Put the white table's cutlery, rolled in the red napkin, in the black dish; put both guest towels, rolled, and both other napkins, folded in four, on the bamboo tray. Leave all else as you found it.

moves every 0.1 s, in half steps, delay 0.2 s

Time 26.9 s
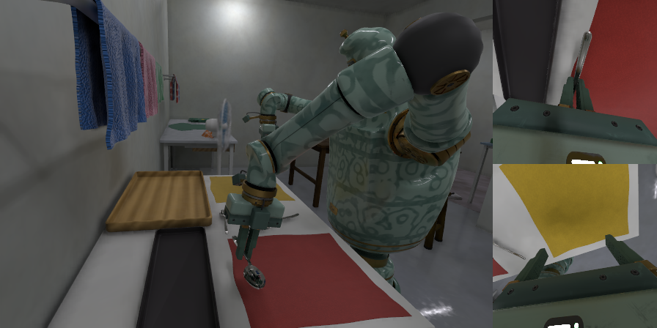C516 R521561506501600500491500600110e546510573 L502585369483599496595517527008e556487335

L484498525500506500500 B500500516
L485498524500506500500 B500500515
L486500522500506500500 B500500514
L487500520499506502500 B500500513
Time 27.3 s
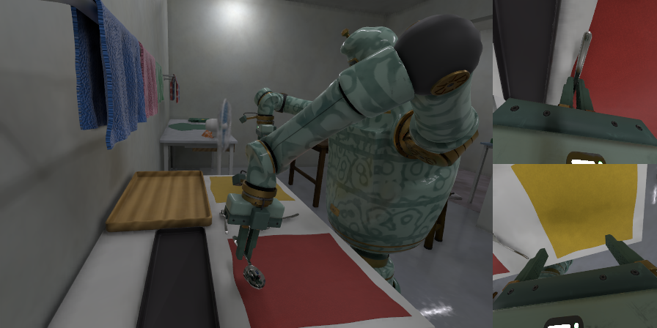C516 R519561501501600500486500599110e540510569 L502584369483599496595517527008e557487336

L488498518 B500500512
L489498517500504500500 B500500510
L490498515 B500500509
L492498514500504500500 B500500508
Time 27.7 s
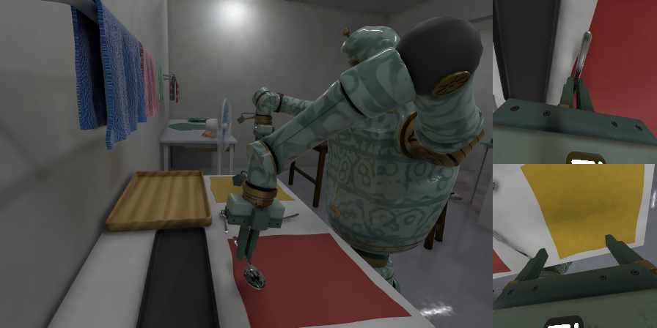C516 R517561497501600500482500598110e536510567 L502584369483598496595518527008e558488337

L493498512 B500500507
L495500509500502500500 B500500506
L496500507e497510496 B500500505
L497498505e500506496 B500500503
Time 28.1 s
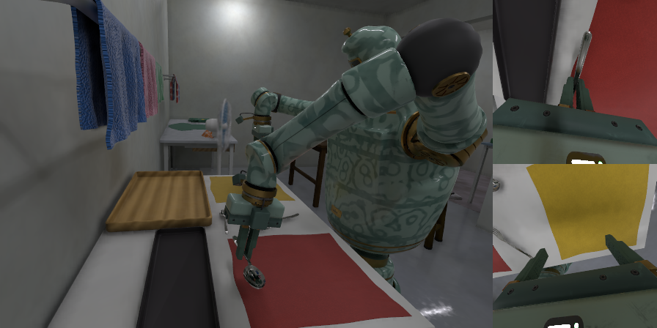C516 R516561495501600500480500598110e534510565 L502584369483599496595517527008e558488337

hold
L503498499 B500500501
L500500500 B499502501
L494500506 B497505500
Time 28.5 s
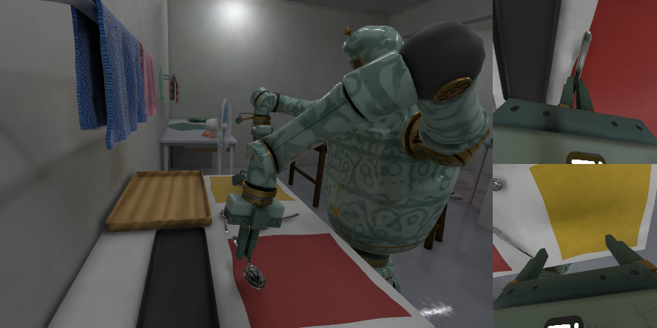C516 R515561494501600500479500598110e533510564 L502584369483599496595517527008e559489336

L492498511e493512501 B496507499
L489498517e490524497 B495509500
L485500519e491526495 B494511500
L482500520e490526497 B493512500
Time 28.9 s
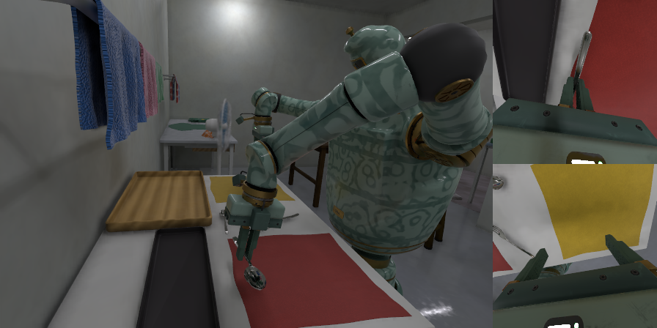C516 R517561492501600500479500598110e535510562 L502584369483599496595517527008e559492334

L483498518e489526499 B493512500
L485498519e489526499 B494511500
L487500520e490526501 B495510500
L488500514e491526500 B496508500
